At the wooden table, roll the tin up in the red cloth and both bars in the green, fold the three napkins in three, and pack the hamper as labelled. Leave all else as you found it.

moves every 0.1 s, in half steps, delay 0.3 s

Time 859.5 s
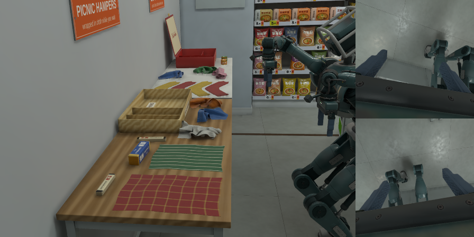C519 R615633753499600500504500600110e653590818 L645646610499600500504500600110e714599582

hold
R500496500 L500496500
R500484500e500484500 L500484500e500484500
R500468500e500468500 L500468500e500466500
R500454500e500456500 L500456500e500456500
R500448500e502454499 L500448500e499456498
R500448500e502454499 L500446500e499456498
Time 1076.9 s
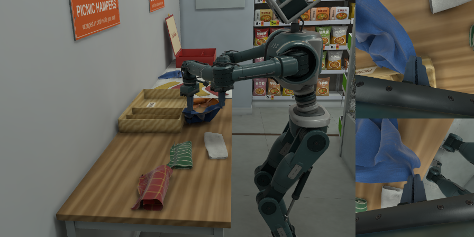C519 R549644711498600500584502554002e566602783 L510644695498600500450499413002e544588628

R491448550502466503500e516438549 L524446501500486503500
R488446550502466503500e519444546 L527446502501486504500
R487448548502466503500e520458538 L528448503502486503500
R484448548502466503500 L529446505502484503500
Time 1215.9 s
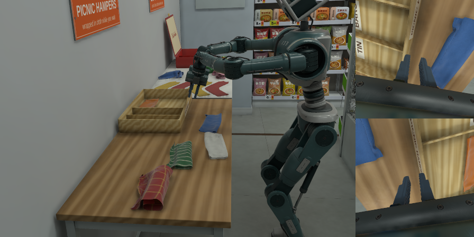C519 R517642763474597504404474511019e587589812 L512642726474597503596526488020e559589657

hold
R510508487500500497500 L509508485500500497500
R519520472499500493500 L517520474499500493500
R531532455500500490500 L526532456500500490500
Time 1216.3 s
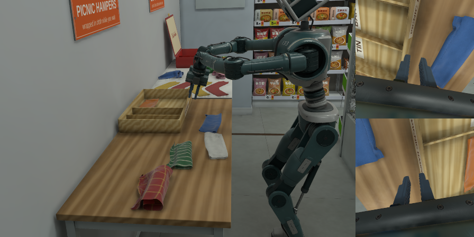C519 R516642763474597503404474511019e587589812 L512642727474597503596526488020e558589658

R539538446499500488500 L532538447499500488500
R542542444497500487500 L537542443497500487500
R541542442497500487500 L537542443499500486500
R542544444499500486500 L537544443499500486500
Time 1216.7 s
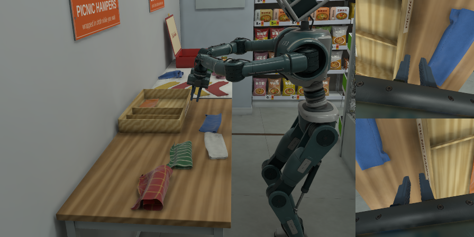C519 R521646757479598503403479511019e585592809 L516646720479598503597521488020e559593649

R542544444499500486500 L535544444499500486500
R542548449497502487500 L536548451497500487500
R541552458497502487500 L533554458497500487500
R535556473499500488500 L529556472499500488500
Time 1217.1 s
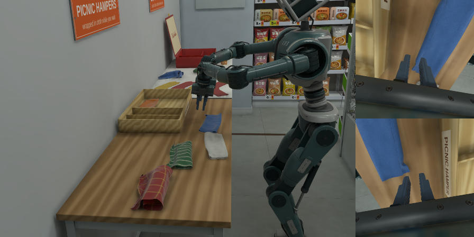C519 R530655745489599502401489512019e583597802 L523655708489599502599511488020e561598638

R527554486498500491500e503522490 L524552486500500490500e507518489
R519544495498500494500 L518542496
R513530497499500496500 L509530498499500496500
R507516499 L504516499
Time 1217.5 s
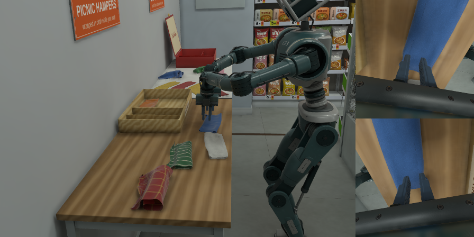C519 R538666737497600501401497512019e582603798 L530666700497600500599503488020e564603633

hold
hold
hold
hold
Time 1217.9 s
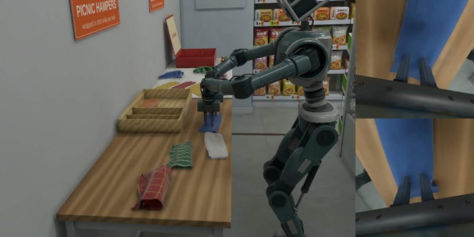C519 R540672737500600500401500512019e583605798 L532672700500600500599500488020e564604634

hold
R498498501 L498500501
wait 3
R500506500 L500504500
R500510500 L500510500
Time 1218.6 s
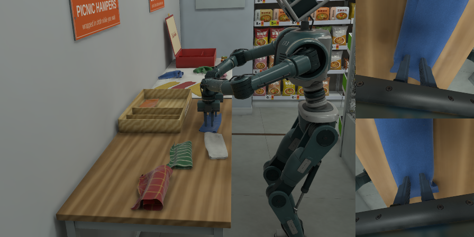C519 R540672737500600500401500512019e583605798 L532672700500600500599500488020e564604634

R500514500 L500514500
R499512498 L500512500
R500508500
R500502500 L500502500
hold
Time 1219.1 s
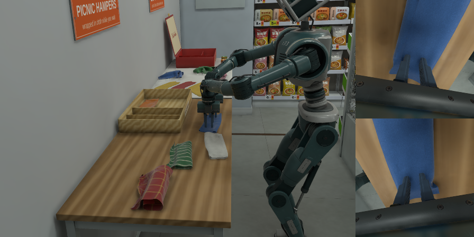C519 R540674737500600500401500512019e583606798 L532674700500600500599500488020e564606634

hold
R500502500 L500502500
R500504500 L500504500
R500504500 L500504500
R500504500 L500504500
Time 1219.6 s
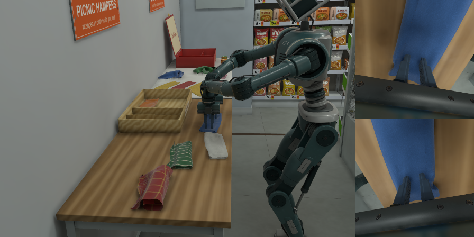C519 R540674737500600500401500512019e583606798 L532675700500600500599500488020e564606634

R500504500
R500504500
R503504500 L504504499
R509504498 L512502499
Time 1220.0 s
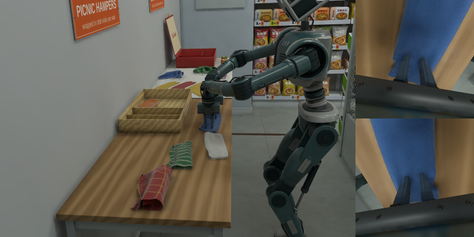C519 R540675737500600500401500512019e583607798 L532675700500600500599500488020e564606634

R519502498 L520502497
R526502497 L529502495
R529504498 L533504494
R532504498 L535504496
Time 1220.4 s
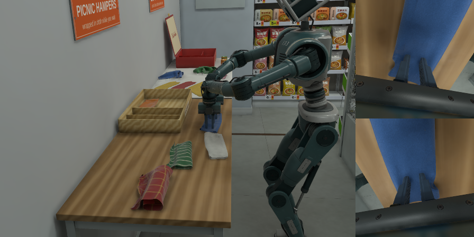C519 R541675736500600500401500512019e583607798 L534675700500600500599500488020e565606633

R532504498 L535502496
R530504496 L535504496
R530504496 L533504494
R532504498 L535502496
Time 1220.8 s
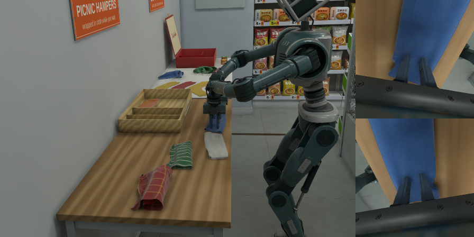C519 R547675736499600500401499512019e585607801 L541675699500600500599500488020e566607630

R533504497 L535502496
R532504495 L533504497
R529504498 L532504495
R526504497 L529502495
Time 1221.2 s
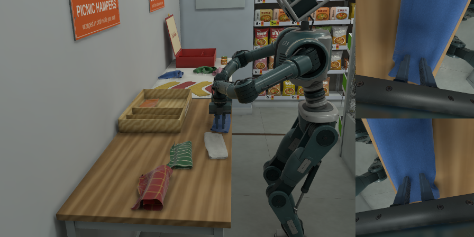C519 R553675735499600500401499512019e586608803 L547675698500600500599500488020e567607627

R522504498 L525502496
R517504499 L518504496
R511504501 L512504499
hold
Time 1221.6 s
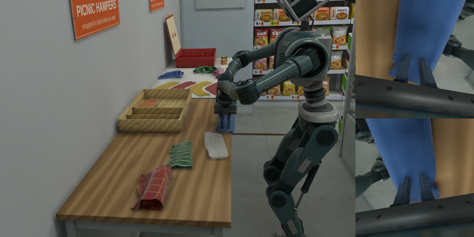C519 R558675734499600500401499512019e587609804 L553675697500600500599500488020e568608625

R503504500
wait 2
R504490499500500500500 L502490499501502502500
R504474499500500503500 L504474499501502504500
R504464499501500507500 L503464500501500507500
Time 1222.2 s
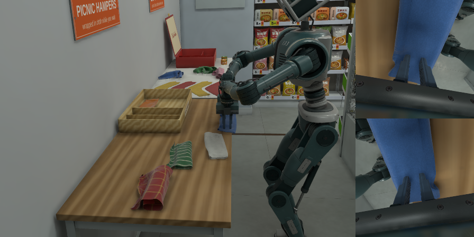C519 R560675734499600500401499512019e587609804 L554675697500600500599500488020e568608625

R504466499 L503466500501500507500
R503478500 L502480499
hold
hold
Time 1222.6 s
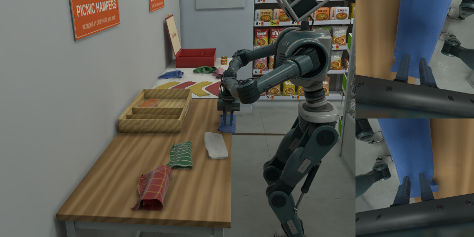C519 R561669734496600500401496512019e587607805 L555669697496600500599504487020e568606623

hold
hold
R504500499501500507524 L504498499502500506524
R510498500502500516500 L510496497503500513500
R517496502503500523500 L518496496503500523500
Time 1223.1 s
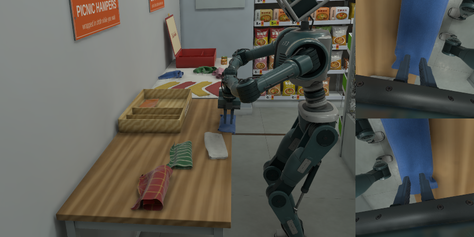C519 R561668734496600500401496512019e587606805 L555668697495600501599505487020e568605623

R520494502504500528500 L519494495504500528500
R522494503504500528500 L521494494504500528500
R522494503505500529500 L523492494505500529500
R520494502505500529500 L523494494504500530500
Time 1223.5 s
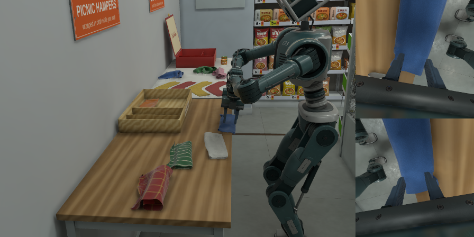C519 R564667734481598502403481512043e588606807 L558667696481598503597519487044e570606620

R521496501504500530500 L522496495504500530500
R520502499502500529500 L518502496504500530500
R517506499504500528500e497514487 L518506496505500529500e505518506
R516508500505500529500e495516481 L516506498504500528500
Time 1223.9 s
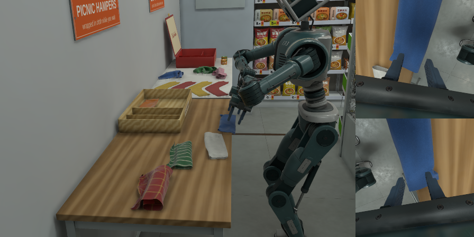C519 R568666735460592505409460511043e589608807 L563666695460591505591540488044e571608619

R516508498505500529500 L514508499504500528500
R516510498502500529500 L516510500504500530500
R514512499502500529500 L514510499504498530500
R508516501505500529500 L510514500505498529500
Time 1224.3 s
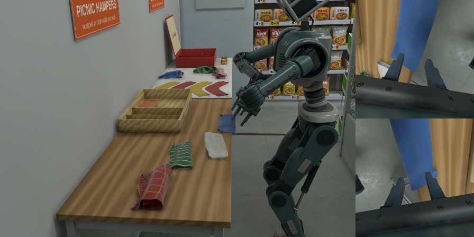C519 R572667735442581508420441510043e588612804 L566667695442581508580559490044e573613621

R502520499505500529500 L502520499505500529500
R490526500504500528500 L491526502504500528500
R481530502503500526500 L480528503503500526500
R472524504503500523500 L472522504503500523500
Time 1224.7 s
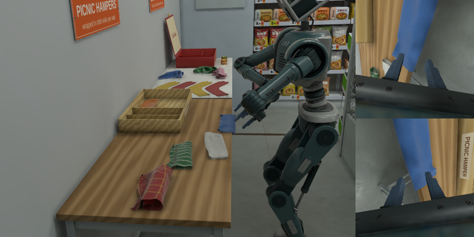C519 R573670734426567509434425508043e589618799 L568670694426566510566575492044e575620624

R470516504502500522500 L471514505503500520500
R475508504502500516500e508512501 L475508504502500516500e510512500
R482504504501500512500e512514506 L481504502501500512500e513514494
Re509508505 L490502500501500507500
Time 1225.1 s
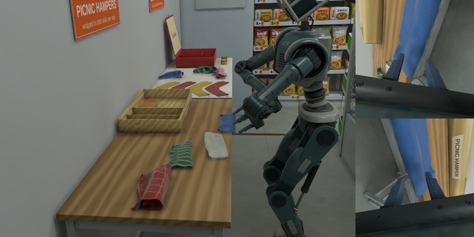C519 R568675735415552510448415506043e590622796 L563675695415552511552585494044e576624626

hold
hold
hold
R500500500500500500460e504506502 L500498500500500500460
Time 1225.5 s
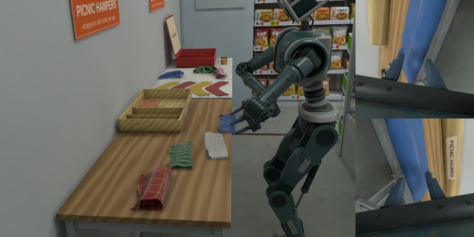C519 R566675735413548511453412506043e591623797 L561676695412547511547588494044e578626626

R497498500500500500460e509510505 L500498500500500500460
R497496500501500502460e512510508 L499496498500500500460
R500496500e511510507 L499496498500500500465
R500498500 L500496500501500502500
R500496500 L498496501
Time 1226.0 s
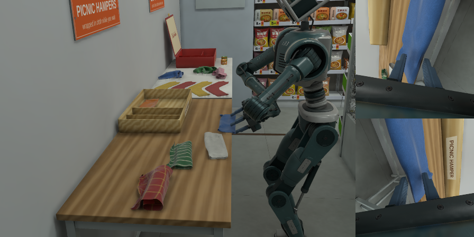C519 R566675735413547511453412506022e593625798 L561675695412547511547588494025e578626625

R497494500500500503500
L500498500498500501500
R496502501 L500500500
hold
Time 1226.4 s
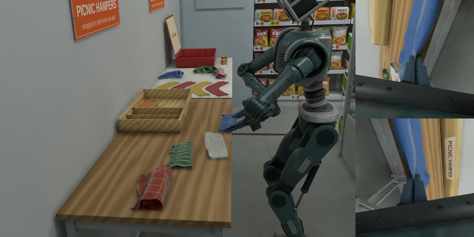C519 R566674735412546511454411505002e594626798 L561674695412546512546589495003e578625625

hold
R496488501 L496488501
R494474502 L493474501
R488460504499500498500 L488460501500500497500
R484452505 L485452504
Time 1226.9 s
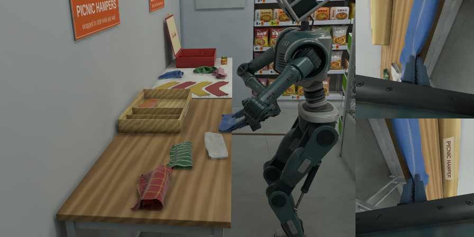C519 R566674735412546511454411505002e593625798 L561674695412546511545589494003e577625625

R478450507500500497500 L479450509500500497500
R474452513500500497500 L474452513
R472454517e491460525 L470454516499500498500e481470508
R469458519499500498500 L469458519499500498500e479470512
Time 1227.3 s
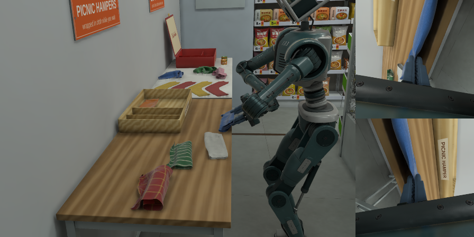C519 R563665736412547511453412506002e592620801 L558665696413547512547588494003e575621624

R468460520500500497500 L469460522500500497500
R466460522500500497500 L467460523500500497500
R466460522499500498500 L467460523500500497500
R468460520499500498500 L467462523
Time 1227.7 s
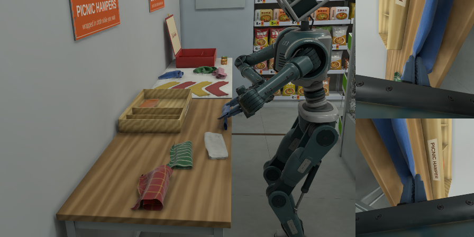C519 R557656740413549511451413506002e591612807 L552656700413549511548587494003e571615626

R469460522500500497500 L466460522499500498500
R467460523500500497500 L468460520498500497500
R466460522 L468460520
R468462520499500498500 L469460522500500497500
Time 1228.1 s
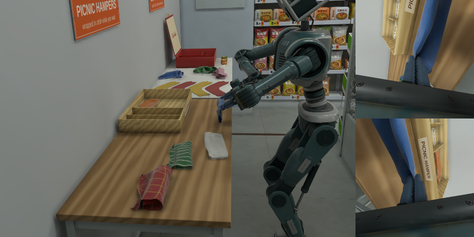C519 R550648744414551511450414506002e592605813 L545648705414550511550586494003e568611628

R472464520500500497500 L471464521
R475468517500500497500e505466516 L475470517e487476513
R480476513 L482478512
R486484508499500498500 L486484508500500497500
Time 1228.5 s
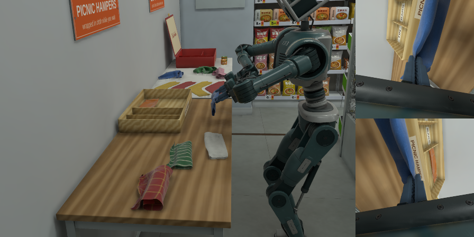C519 R543640749415552511448415507002e594598818 L538639709415552511552585494003e565606631

R492492503 L494490505
hold
L500500500
hold
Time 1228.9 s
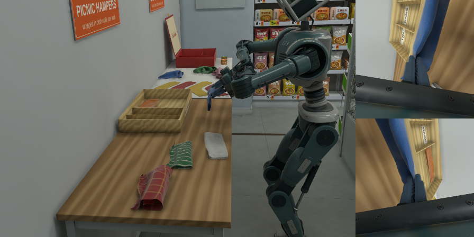C519 R540635751416554510447416507002e594594820 L535635711416553511553584494003e564603633

hold
hold
hold
R501502502
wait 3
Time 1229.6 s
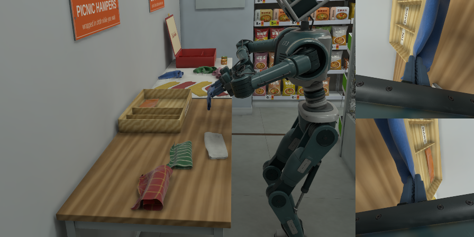C519 R540635751416554510447416507002e594594820 L535635712416553511553585494003e564603633

B501498500
B505494500
R500500500 B509488500
B514482501
B519477501
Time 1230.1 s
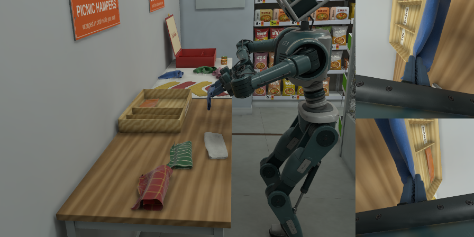C519 R539635752416553510447415507002e594594821 L534635712416553511553585494003e563603634

B523472501
B525468501
B527465502
B528463502
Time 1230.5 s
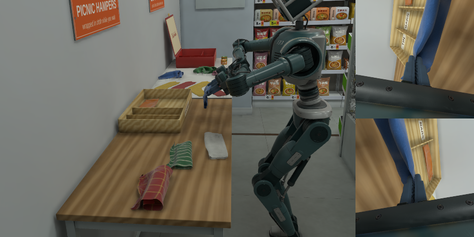C519 R533635762416553510447416507002e588594831 L528635722416553511553585494003e557603643

B529463501
B528464501
B526466501
B524470501
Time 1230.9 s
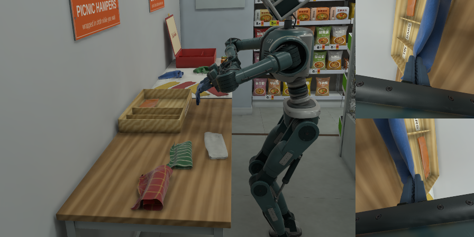C519 R523635778416554510447416506002e577594847 L518635738416553510553585494003e548603659

B521474501
B517479501
B512484501
B507490500
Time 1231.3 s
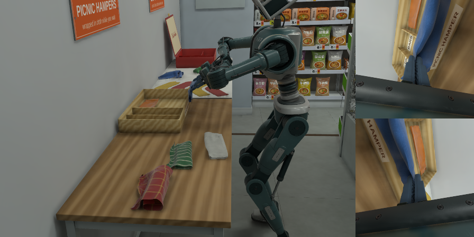C519 R514635792416554509447416506002e568594861 L510635752416553510553584494003e540603673

hold
hold
hold
hold
